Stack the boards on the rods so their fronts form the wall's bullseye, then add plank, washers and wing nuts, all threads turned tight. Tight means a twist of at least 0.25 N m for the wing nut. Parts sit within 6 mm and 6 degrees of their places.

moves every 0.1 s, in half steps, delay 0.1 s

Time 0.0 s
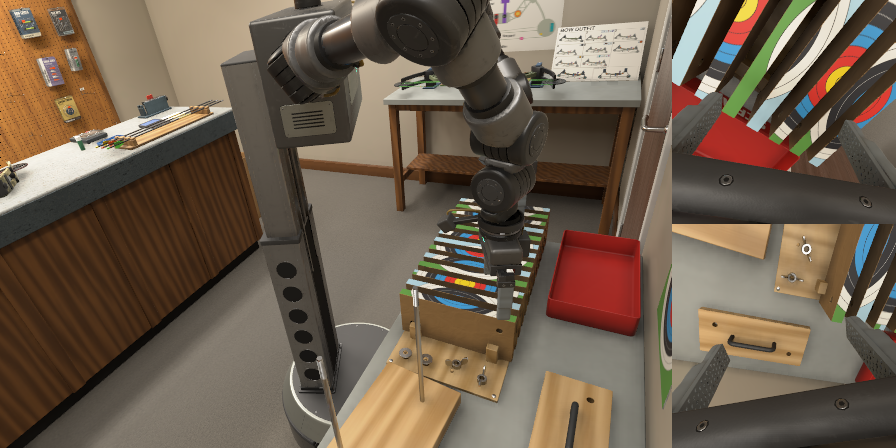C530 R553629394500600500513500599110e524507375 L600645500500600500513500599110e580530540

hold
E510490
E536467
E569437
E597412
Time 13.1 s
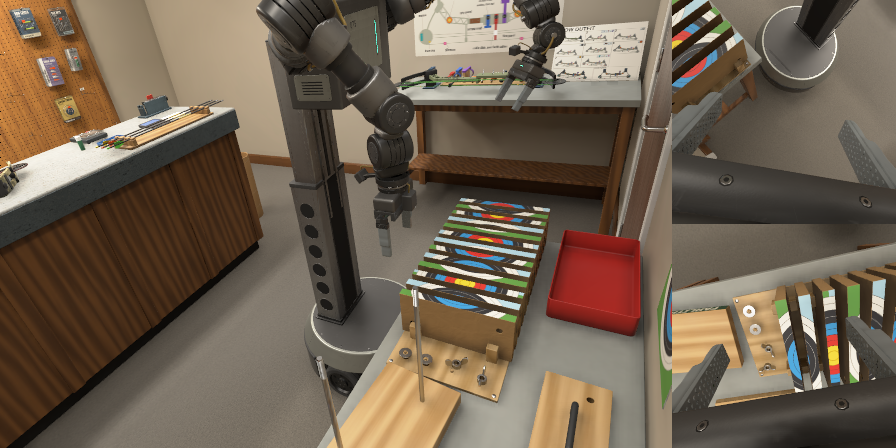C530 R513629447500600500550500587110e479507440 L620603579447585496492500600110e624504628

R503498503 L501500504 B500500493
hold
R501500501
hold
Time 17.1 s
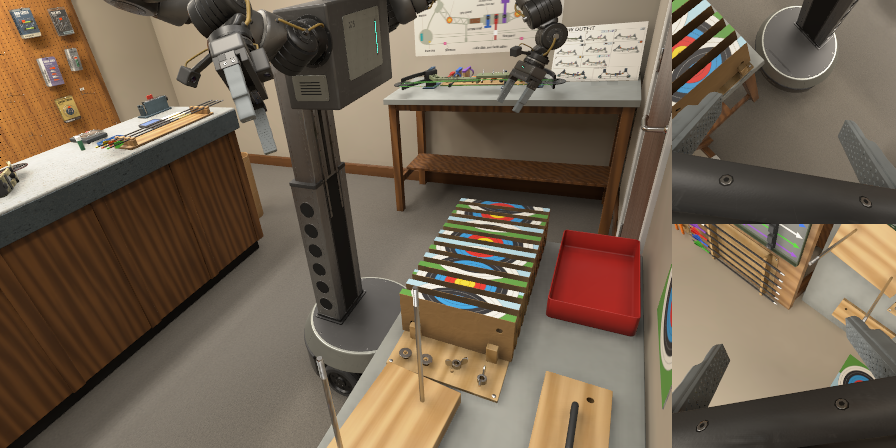C530 R464542393522573435499567575110e405485477 L619603577447585497494500600110e624504626

R443494501490488502500e445558528
R448502502492488503500e452562523
R455506503492488503500e458566520
R459512505493488502500e463572515
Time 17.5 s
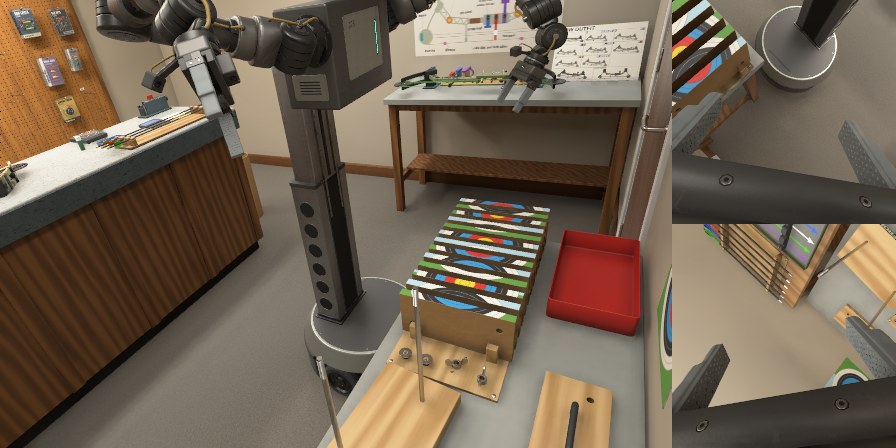C530 R452541393527569432490572569110e391501484 L619603577447585497494500600110e624504626

R468516505493488502500e466570515
R473520505493486502500e473566513
R479520505493486502500e478566512
R484522504494486500500e483570506
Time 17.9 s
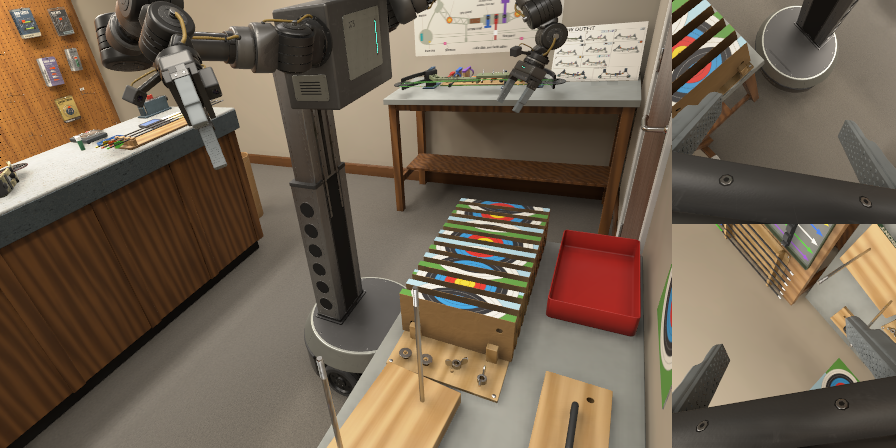C530 R447544394532566432484575564110e386511486 L619603577447585497494500600110e624504626

R493522504494486500500e486572503
R497524503493484499500e493566502
R501522501492484500500e493566502
R504522501493486502500e500560497 Le500498500
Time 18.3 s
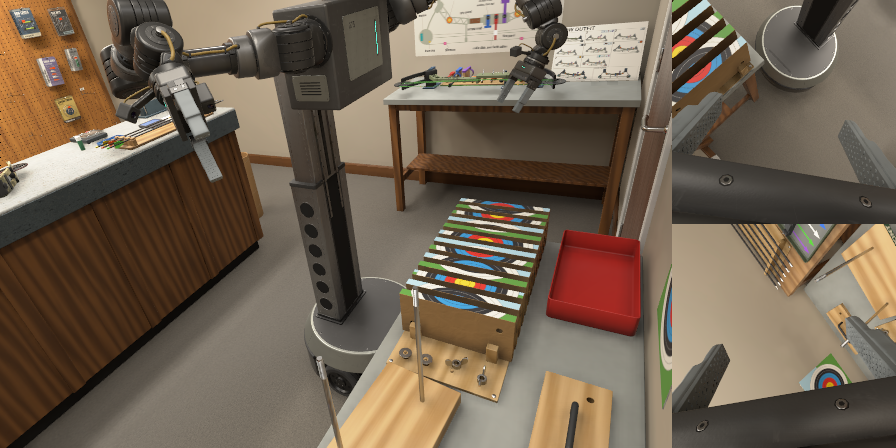C530 R445550395541562432477578558110e383528487 L619603577447585497494500600110e624504626

R509520503493486502500e504558493
R511520503494486500500e504550496
R513516501493486499500e507548493
R513514501494488500500e507546496
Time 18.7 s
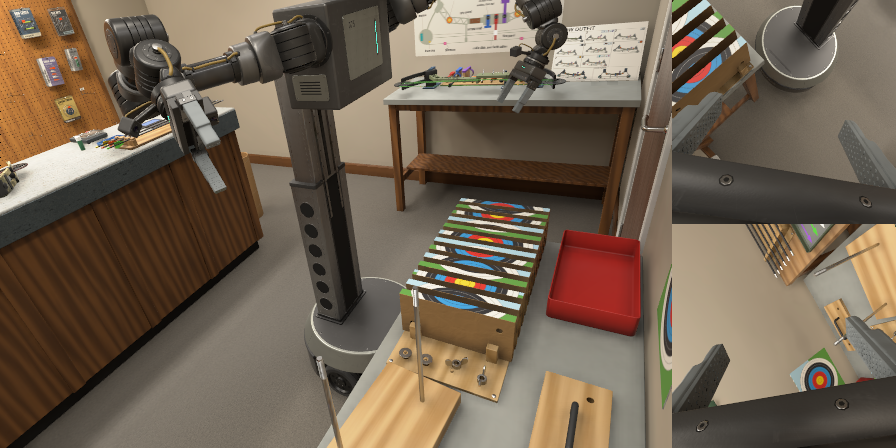C530 R447553395546559434472581552110e384537486 L619603577447585497494500600110e624504626

R514512503494488500500e507540496
R516510501494488500500e508536494
R516510501494490500500e508534494
R514508500494492500500e508528494
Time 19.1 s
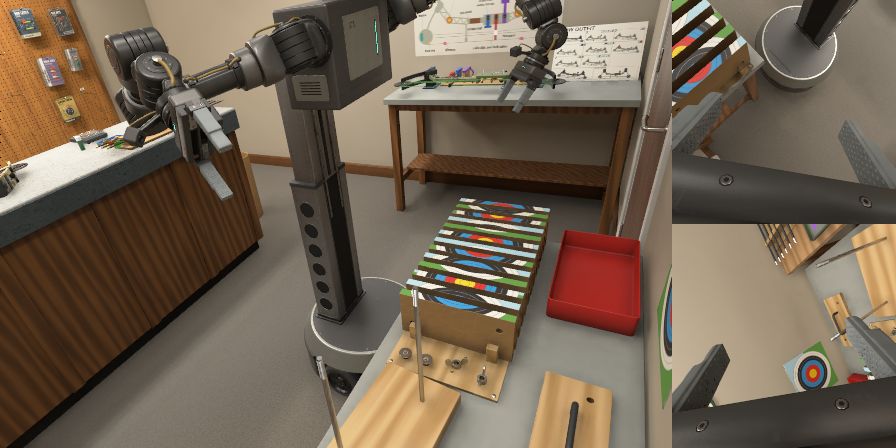C530 R450556395552555435468583545110e386547485 L619603577447585497494500600110e624504626

R513508501494492500500e508524494
R510504501494494500500e507520496
R508502500497496500500e506516497
R506502500497496500500e506508494
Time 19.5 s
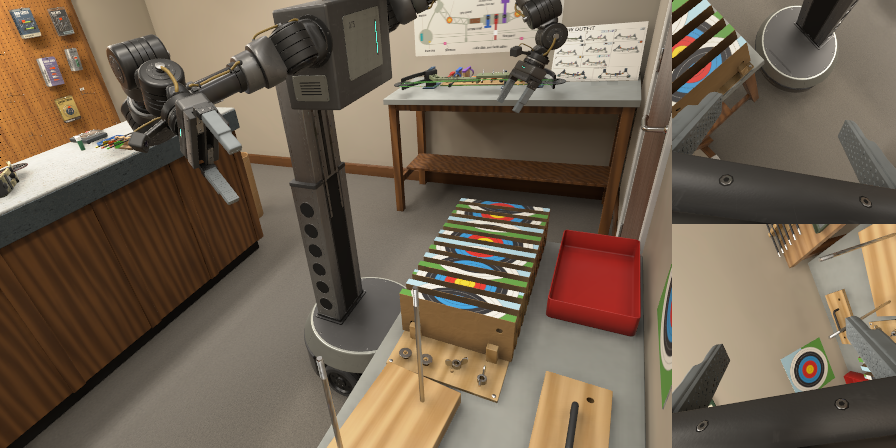C530 R452557395555553436466585541110e387551484 L619603577447585497494500600110e624504626

R506502500e504506496
hold
hold
hold
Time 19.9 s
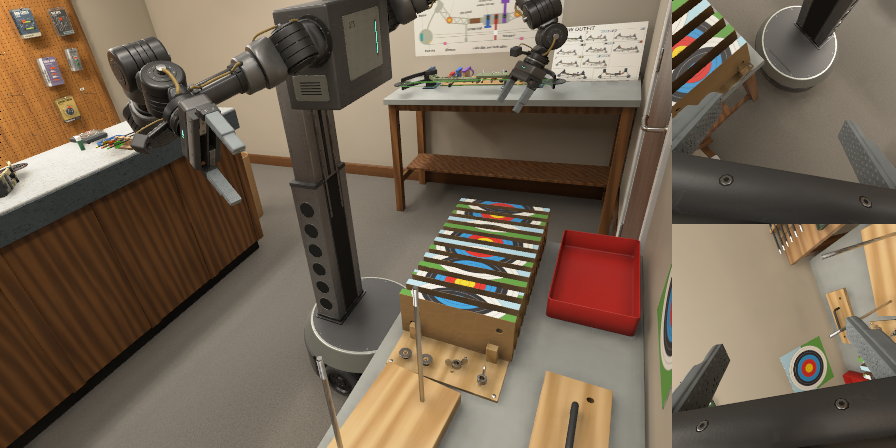C530 R453557395556553436465585540110e388552483 L619603577447585497494500600110e624504626

hold
hold
R499498501
hold
hold
R499500501
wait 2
R500500500
R500504500 L500504500
R500514500e500512500 L500514500e500514500
R500524500e500524500 L500524500e500526500
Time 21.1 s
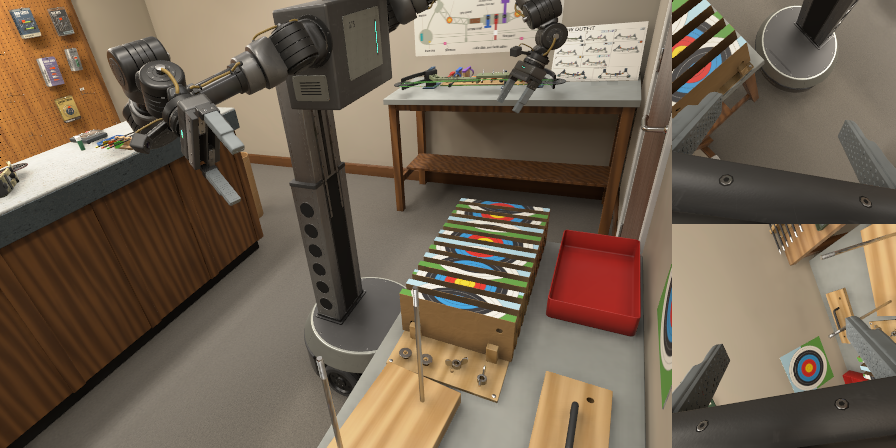C530 R453557395556553436465585540110e388552484 L619603577447585497494500600110e624504626

R500534500e501536499 L500534500e499536501
R500540500e501542499 L500540500e499542501
R500550500e500550500 L501550501e500550500
R500558500e500554503 L501558501e501556499
